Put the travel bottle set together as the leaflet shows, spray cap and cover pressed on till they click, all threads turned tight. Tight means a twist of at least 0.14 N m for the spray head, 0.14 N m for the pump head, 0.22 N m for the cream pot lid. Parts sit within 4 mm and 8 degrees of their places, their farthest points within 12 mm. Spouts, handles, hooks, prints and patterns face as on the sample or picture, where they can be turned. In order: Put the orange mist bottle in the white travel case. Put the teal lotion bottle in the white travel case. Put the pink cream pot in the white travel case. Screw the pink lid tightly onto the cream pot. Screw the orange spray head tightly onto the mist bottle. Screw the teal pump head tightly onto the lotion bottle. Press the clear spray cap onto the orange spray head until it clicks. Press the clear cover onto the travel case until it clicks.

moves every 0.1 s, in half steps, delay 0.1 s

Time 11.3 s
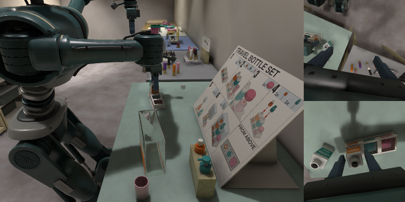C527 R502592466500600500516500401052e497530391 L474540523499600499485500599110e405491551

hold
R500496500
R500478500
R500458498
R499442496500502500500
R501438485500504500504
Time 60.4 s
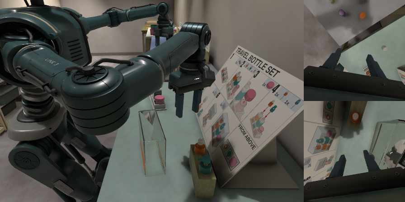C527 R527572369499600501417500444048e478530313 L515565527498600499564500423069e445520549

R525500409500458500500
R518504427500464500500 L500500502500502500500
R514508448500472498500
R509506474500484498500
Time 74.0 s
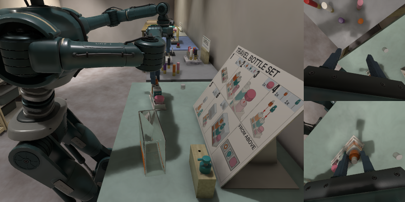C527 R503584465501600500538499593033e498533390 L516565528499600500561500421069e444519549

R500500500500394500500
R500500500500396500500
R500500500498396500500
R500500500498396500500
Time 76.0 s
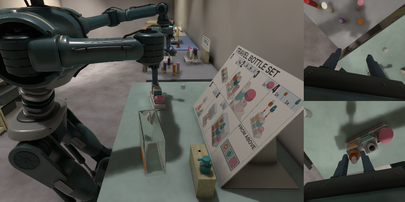C527 R503584465502600500491500400033e498528390 L516565528499600500561500421069e444519549

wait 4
R500500500500500500492
hold
hold
R500506500
R500516500
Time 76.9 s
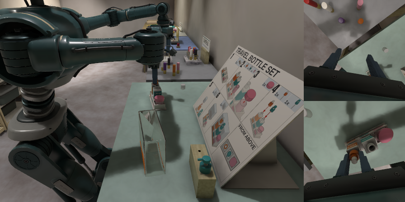C527 R503584465502600500491500400026e498528390 L516565528499600500561500421069e444519549

R500524500500514500500
R502526500502536500500
R502528500502562500500
R502528498502582500500
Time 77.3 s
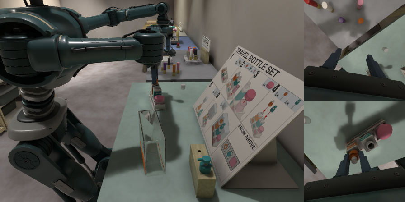C527 R503584465502600500474500404026e498528390 L515565528500600500561500421069e444519549

R502526498502594500500
R502528498502596502500
R502528498500598502500
R502528498500598500500
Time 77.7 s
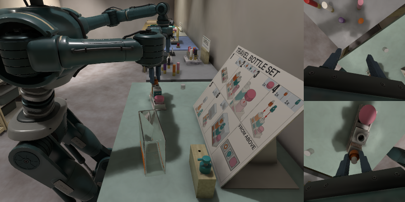C527 R503584465502600500414501449026e498529390 L515565528500600500561500421069e444519549

R500526498500598500500
R502526498500598500500
R502528498500598500500
R500528498500598500500
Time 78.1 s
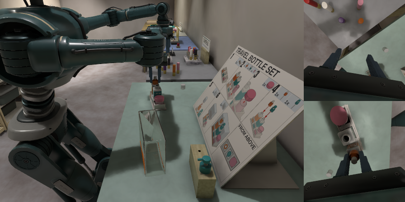C527 R503584465502600500402502519026e498530390 L515565528500600500561500421069e444519549

R500526498500598500500
R500528498500598500500
R500528498500598500500
R500528498500598500500
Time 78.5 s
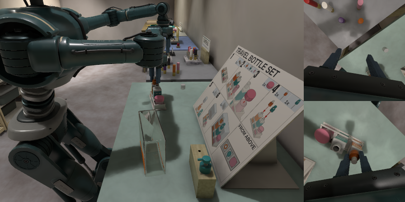C527 R503584465502600500432501573026e498530390 L515565528500600500561500421069e444519549

R500526498500598500500
R500526498500598500500
R500526498500598500500
R500528498500586500500
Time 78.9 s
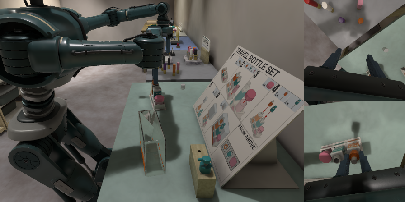C527 R503584465502600500497500600026e498531390 L515565528500600500561500421069e444519549

R500528498500572500500
R500526498500556500500
R500526498500544500500
R500528498500538500500
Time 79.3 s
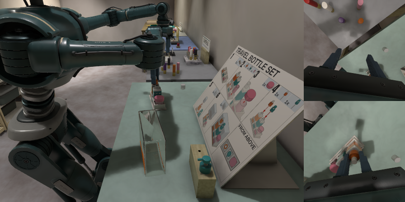C527 R503584465502600500544499590026e498532390 L515565528500600500561500421069e444519549

R500528498500538500500
R500528498500538500500
R500528500500538500500
R500528500500530500500
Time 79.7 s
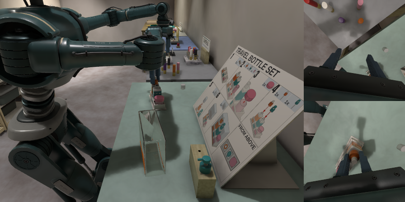C527 R503584465502600500569499573026e497532390 L515565528500600500561500421069e444519549

R500528498500522500500
R500528498500516500500
R502528498500514502500
R500528498500514502500
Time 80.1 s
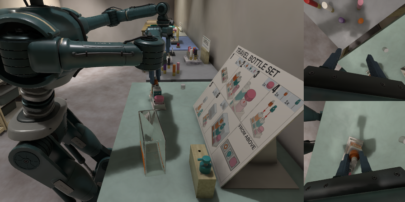C527 R503584465502600500577498564026e498533390 L515565528500600500561500421069e444519549

R500528498500514500500
R502502502500498500500
hold
hold
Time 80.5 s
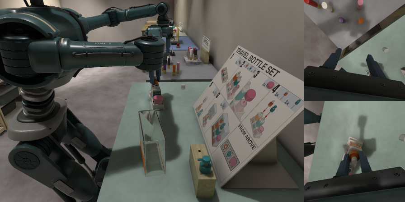C527 R503584465502600500578498563026e498532390 L516565528499600500561500421069e444519549

hold
hold
hold
R500502500500500500514
hold
